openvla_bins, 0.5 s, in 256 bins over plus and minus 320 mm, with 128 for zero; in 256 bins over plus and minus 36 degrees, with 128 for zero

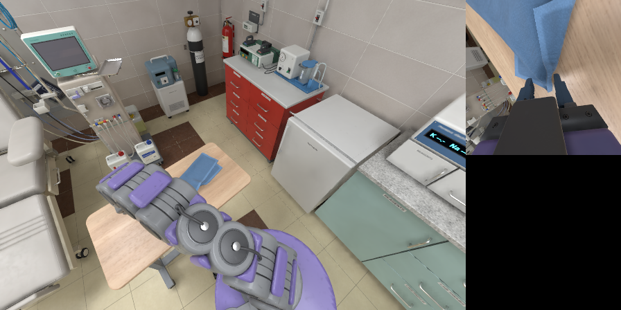R -369 219 906, 2 20 98, 30 93 -20, 42. Base. Head -22 52. Camera 1749, 0 -61 -79

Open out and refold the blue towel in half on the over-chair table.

153 105 128 103 113 93 114 128 128 128 128 128
